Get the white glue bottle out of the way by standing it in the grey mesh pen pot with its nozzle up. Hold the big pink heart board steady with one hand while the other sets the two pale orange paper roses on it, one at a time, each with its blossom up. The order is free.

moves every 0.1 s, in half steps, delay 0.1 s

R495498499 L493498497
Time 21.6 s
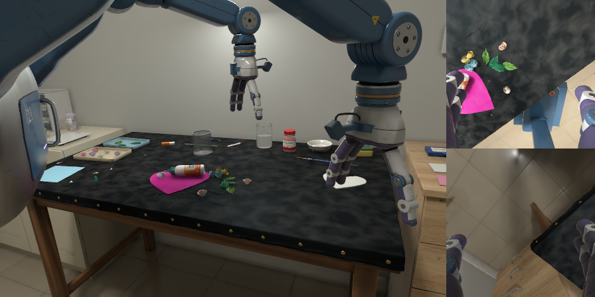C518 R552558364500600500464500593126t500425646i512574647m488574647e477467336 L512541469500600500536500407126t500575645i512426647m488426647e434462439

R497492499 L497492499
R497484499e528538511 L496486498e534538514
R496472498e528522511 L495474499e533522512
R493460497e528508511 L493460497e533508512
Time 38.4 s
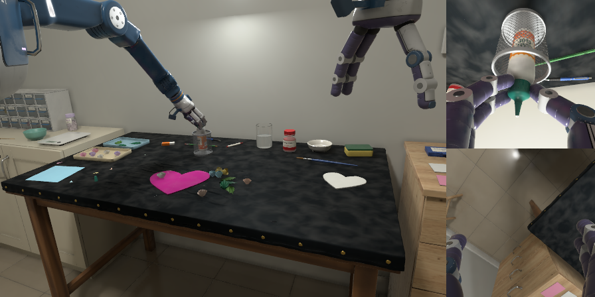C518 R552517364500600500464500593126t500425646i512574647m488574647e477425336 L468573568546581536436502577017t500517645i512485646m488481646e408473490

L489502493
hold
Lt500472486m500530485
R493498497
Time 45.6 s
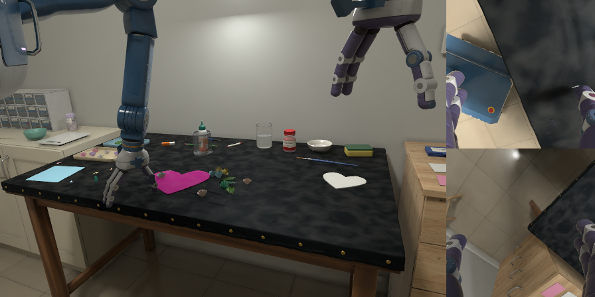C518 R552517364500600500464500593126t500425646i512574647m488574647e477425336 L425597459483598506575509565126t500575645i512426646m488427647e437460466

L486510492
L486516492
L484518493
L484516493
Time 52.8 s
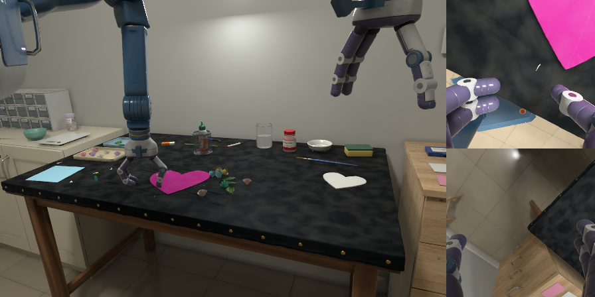C518 R552517364500600500464500593126t500425646i512574647m488574647e477425336 L433592467494600504600506501055t500543642i512472631m488470632e427454475

L501496506496538498500t500488489i500512500m500513500
L501496506495536496500t500490492i500505500m500512499
L500496504495534496500t500492496i500504500m500505499
L497496502496532498500t500494499m500504500
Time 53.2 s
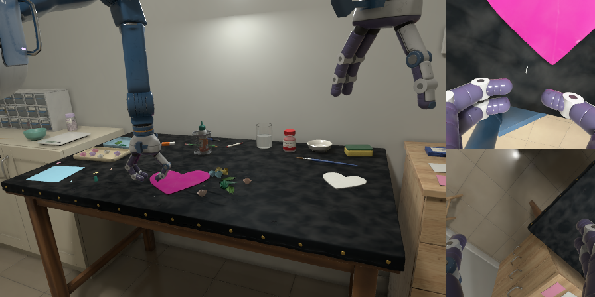C518 R552517364500600500464500593126t500425646i512574647m488574647e477425336 L436591470498600501596503474030t500530630i512483631m488483631e423452478

L493498497498524497500t500495500m500502500
L490500495499514498500t500493500
L485502491500506500500t500493500i500501500
L487504489t500494500
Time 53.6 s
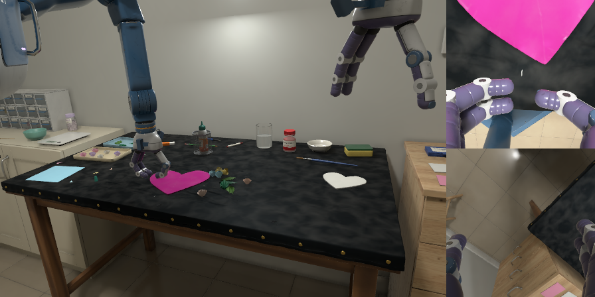C518 R552517364500600500464500593126t500425646i512574647m488574647e477425336 L438590472499600499591500460021t500523629i512485630m488485631e420451480

Lt500495500
L484504489t500499500i500501500m500502500
Lt500496497i500505498m500505498
Lt500498499i500501499m500501499
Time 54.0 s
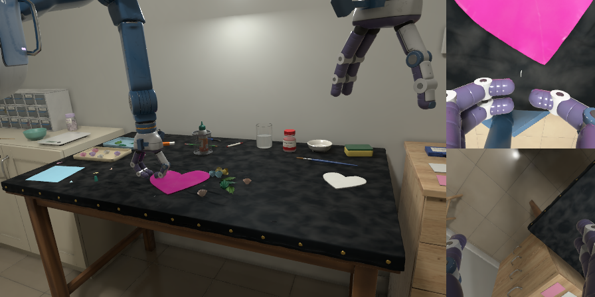C518 R552517364500600500464500593126t500425646i512574647m488574647e477425336 L438590472499600499591500459015t500518629i512486630m488486630e421452480

R493508497e531564512 L484514489t500498500i500499500m500499500e532524480
R493524497e531580512 L484530489e532540480
R493538497e531594512 L485542488t500500501i500498501m500498501e532554480
R495538499e531594512 L485542488e530554480
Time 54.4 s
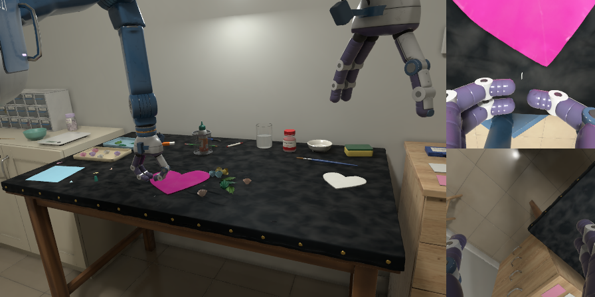C518 R552520364500600500464500593126t500425646i512574647m488574647e477428336 L437594472499600499591500459012t500515629i512486630m488486630e421454480

R496530498e531586512 L485534488e531546481
hold
L484506489
hold
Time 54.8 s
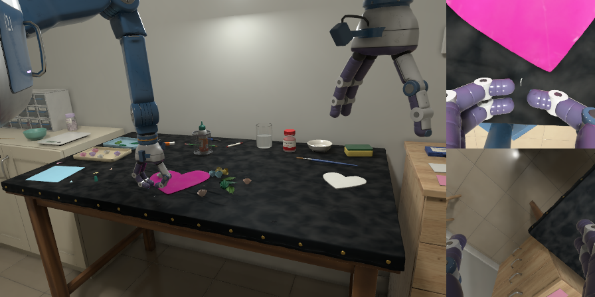C518 R552526364500600500464500593126t500425646i512574647m488574647e477434336 L438599472499600499591500459013t500516629i512486630m488486630e421460480

hold
hold
L484512489501498502500
R495498499 L482520490
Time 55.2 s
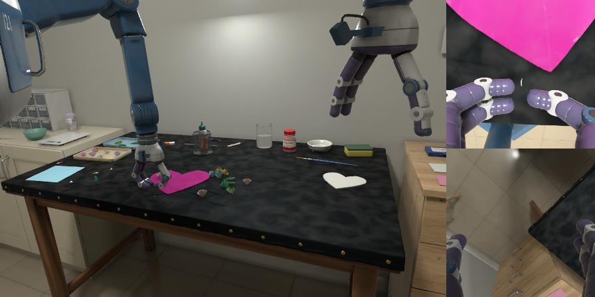C518 R552526364500600500464500593126t500425646i512574647m488574647e477434336 L438599472499600499591500459013t500516629i512486630m488486630e421460480

L479528489502496503500
L479532489503496505500
L481528488
L483522487501498502500
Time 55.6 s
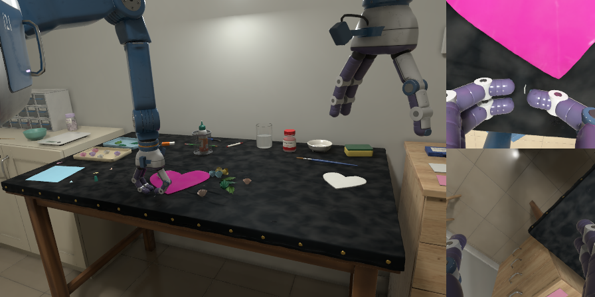C518 R552525364500600500464500593126t500425646i512574647m488574647e477434336 L437604472496600500592504462013t500516629i512486630m488486630e425464478

L481514488
hold
L476504491
L470504493
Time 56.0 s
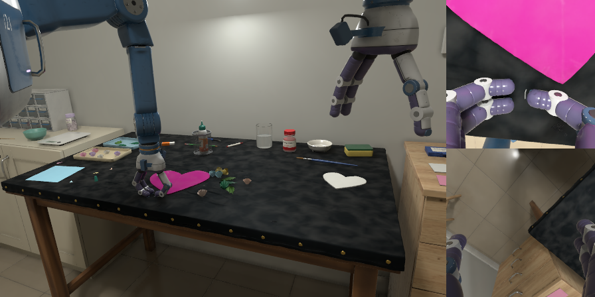C518 R552525364500600500464500593126t500425646i512574647m488574647e477434336 L437606472496600500593504462013t500515629i512486630m488486630e427467477

L466504495t500500501
L466504495
L469504495
L473506493
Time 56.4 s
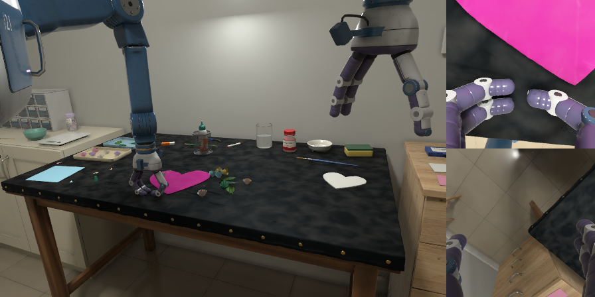C518 R552525364500600500464500593126t500425646i512574647m488574647e477434336 L433606473496600500593504462013t500515629i512486630m488486630e423467480

L479506492
hold
hold
hold
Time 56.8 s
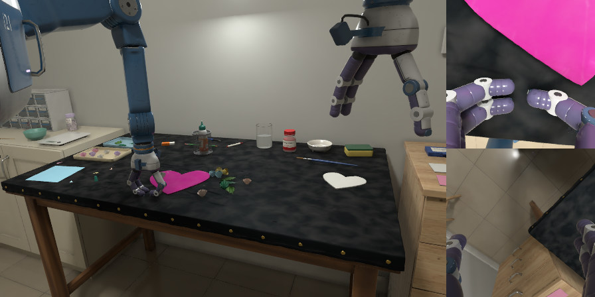C518 R552526364500600500464500593126t500425646i512574647m488574647e477434336 L432606474496600500593504463013t500515629i512486630m488486630e421467481

L477504493
L469504495
L462506500
L457504503502500499500
L454504505
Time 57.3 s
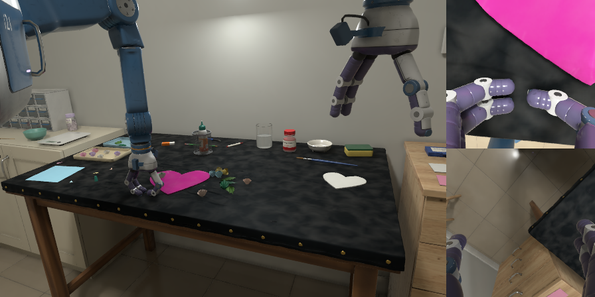C518 R552526364500600500464500593126t500425646i512574647m488574647e477434336 L429606475496600500593503462013t500515629i512486630m488486630e418467484

L454504505t500501501
L455504507
L456502508
L455502511
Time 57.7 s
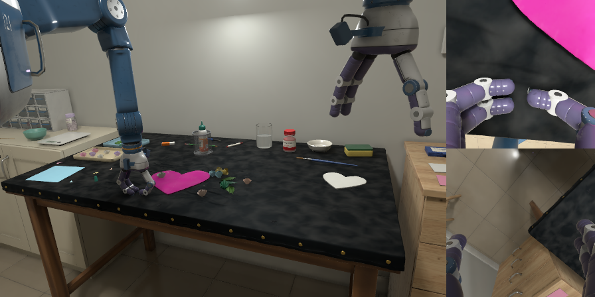C518 R552525364500600500464500593126t500425646i512574647m488574647e477434336 L422606477498600500593502463013t500516629i512486630m488486630e407469490

L457502510t500500501
L457502510
L461502510
L472500508501500502500
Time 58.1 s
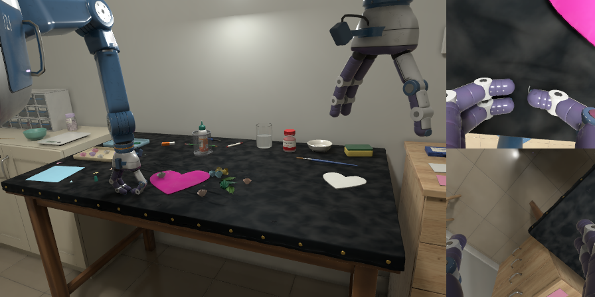C518 R552525364500600500464500593126t500425646i512574647m488574647e477434336 L416606479498600501593502462013t500516629i512486630m488486630e395470494

L482500504
L493494500
L501486497
L510472496
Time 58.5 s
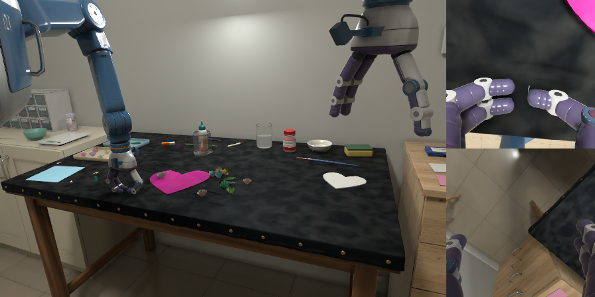C518 R552525364500600500464500593126t500425646i512574647m488574647e477434336 L413606480497600501593503463013t500516630i512486630m488486630e390471496

L514460496t500500499
L517458497
L511468498
L504480500
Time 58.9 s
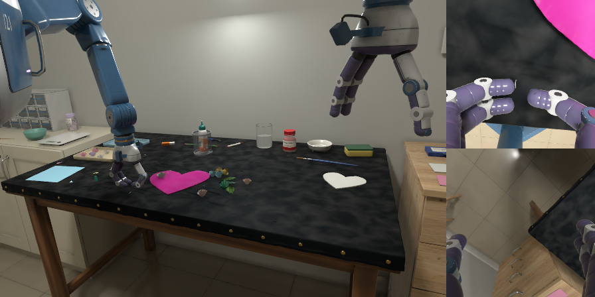C518 R552525364500600500464500593126t500425646i512574647m488574647e477434336 L418599479497600501593503462013t500516630i512486630m488486630e388467495

hold
hold
hold
hold
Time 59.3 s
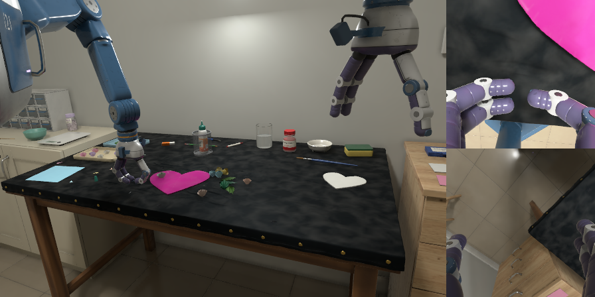C518 R552525364500600500464500593126t500425646i512574647m488574647e477434336 L420597480497600501593503462013t500516629i512486630m488486630e388465495

hold
hold
L490496499
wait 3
Lt500502503i500498503m500498503
Lt500514512i500486512m500485512
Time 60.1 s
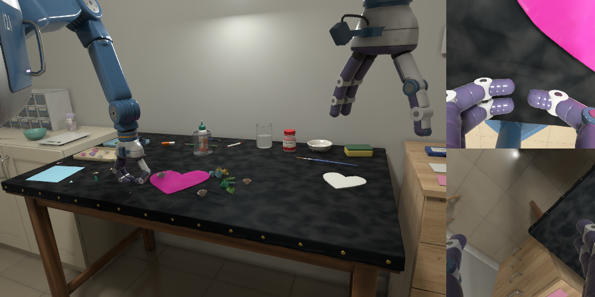C518 R552525364500600500464500593126t500425646i512574647m488574647e477434336 L420597480497600501593503462013t500516629i512486630m488486630e388465495

Lt500533518i500464518m500464518
Lt500548514i500451514m500451514
Lt500543506i500455505m500455505
hold
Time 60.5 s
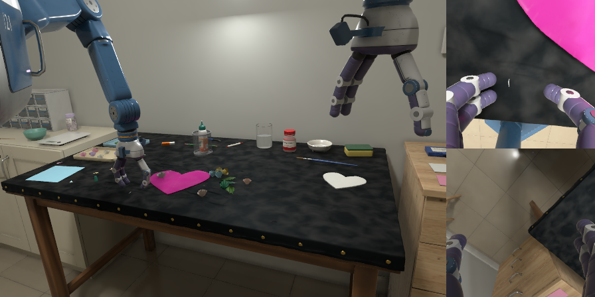C518 R552525364500600500464500593126t500425646i512574647m488574647e477434336 L420597480497600501593503462073t500545647i512455648m488455648e388465495

Lt500514497i500487497m500487497
hold
hold
L497492507503498501500t500490500i500511500m500511500
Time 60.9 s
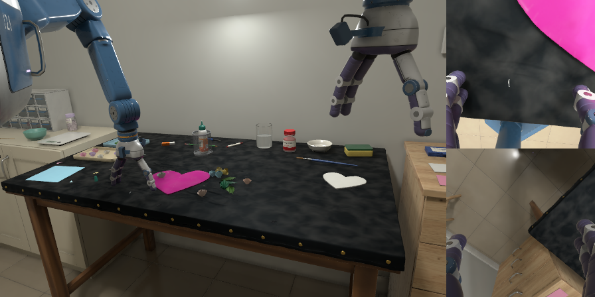C518 R552525364500600500464500593126t500425646i512574647m488574647e477434336 L420597480497600501593503462126t500573646i512427647m488427647e388465495

L507488519507498500500t500488500i500512500m500512500
L522484536511496498500t500488500i500511500m500511500
L536480551517494497500t500492499i500510499m500510499
L550480566520492495500t500495500i500511500m500511500
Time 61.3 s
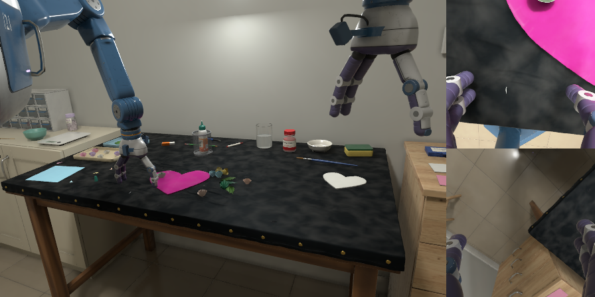C518 R552525364500600500464500593126t500425646i512574647m488574647e477434336 L424596484498600505593504464107t500563646i512438647m488438647e391463494

L558482575525492494500t500495500i500511500m500511500
L560488578525490494500t500494500i500512500m500512500
L560494578525490494500t500493499i500512500m500512500
L559498581526490493500t500492500i500511500m500511500
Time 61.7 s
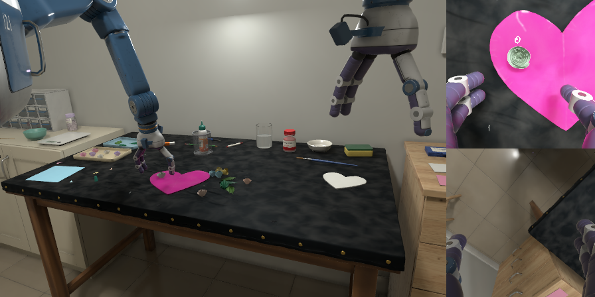C518 R552525364500600500464500593126t500425646i512574647m488574647e477434336 L437593499501598521595505471088t500556646i512451647m488450647e404459489

L558502579526492493500t500492500i500505500m500505500
L554502573526492493500t500492500i500504500m500504500
L544502560525494494500t500491500
L529502543518494496500t500500499i500504500m500504500
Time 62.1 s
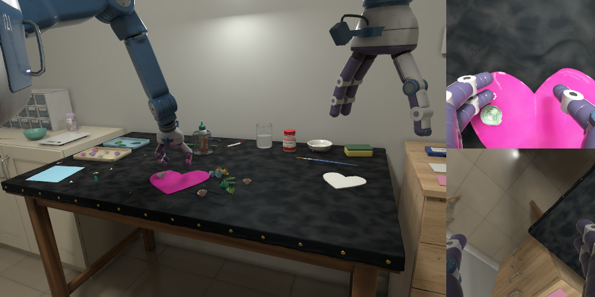C518 R552525364500600500464500593126t500425646i512574647m488574647e477434336 L451593516503593538597505478070t500547646i512460647m488460647e418462483

L513500529512496497500t500488498i500512498m500512498
L499498514t500496500i500504500m500504500
L492498502t500484498i500509499m500509499
Lt500502501i500494501m500494501
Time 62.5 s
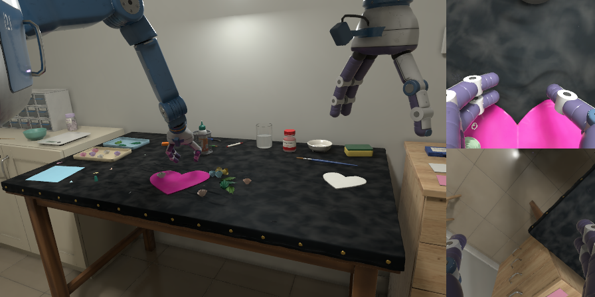C518 R552526364500600500464500593126t500425646i512574647m488574647e477434336 L458594524504589546598505481052t500537645i512468646m488468646e423466480

hold
hold
L486498497
hold
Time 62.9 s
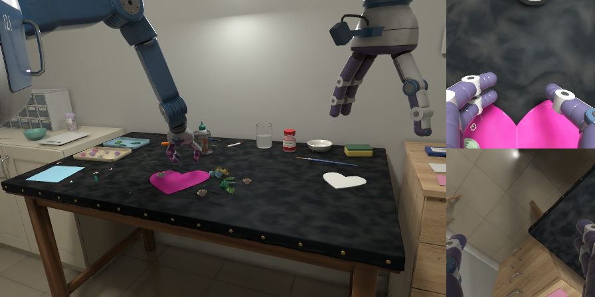C518 R552526364500600500464500593126t500425646i512574647m488574647e477434336 L458594524505589546598505481058t500538646i512463647m488463647e423466480

L486504497i500499500
L486512497
L488522496
L488528496
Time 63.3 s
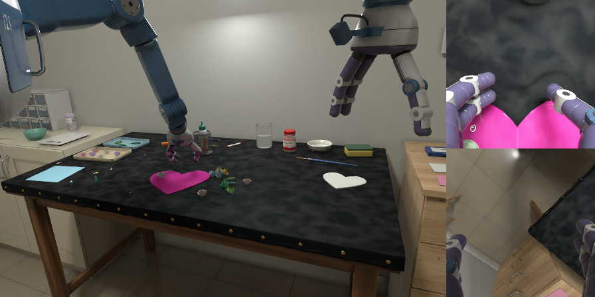C518 R552525364500600500464500593126t500425646i512574647m488574647e477434336 L457595524504589546598505481060t500539646i512462647m488462647e424467480

L487526494
L486518492
L483508487502498499500
L477502481502496499500
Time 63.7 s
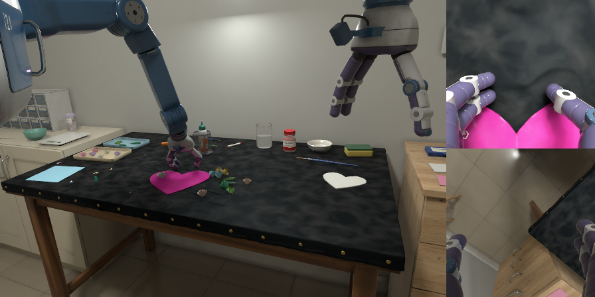C518 R552526364500600500464500593126t500425646i512574647m488574647e477434336 L457601524504589546598505481060t500539646i512462647m488462647e426472478

L470500474501488502500
L463500471501482502500m500499500
L460500466500476500500
L456500463500472500500
